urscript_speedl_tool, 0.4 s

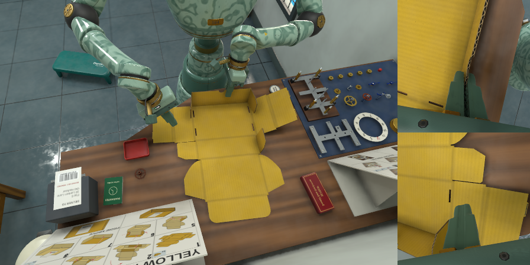R -69 647 352, 40 91 -11, -86 33 -40, 0. L 128 698 508, -11 96 -24, -12 22 97, 3. Base. Camera 757, 2 90 44, 100 -2 0

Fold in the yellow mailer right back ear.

speedl(in_tool([0.089, 0.132, 0.111, 0.06, 0.06, 0.45]), a=5) # right
rq_move(254) # right
speedl(in_tool([-0.015, -0.005, -0.026, 0.03, 0.32, -0.08]), a=5) # left
rq_move(255) # left
set_base([0.000, 0.000, 0.000])
